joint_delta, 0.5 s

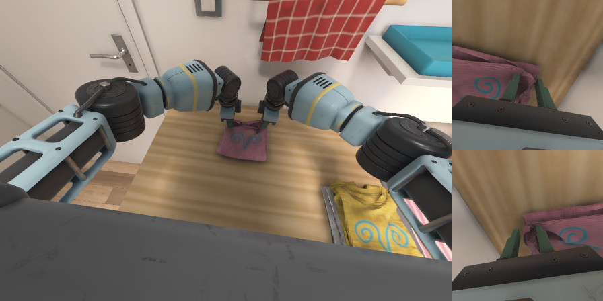R joints 100 9 -86 51 73 -70 -46, 673 -79 47, 22 8 -97, -97 2 -22, 33. L joints 106 7 -99 50 84 -66 -44, 664 60 46, 21 -7 -98, 98 1 20, 33. Torso joints 433. Base. Head 8 55. Camera 171 10 532, 57 8 -82, 14 -99 0

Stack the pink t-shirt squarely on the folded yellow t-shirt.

R535548503617483472566504 L549547499611483485568506
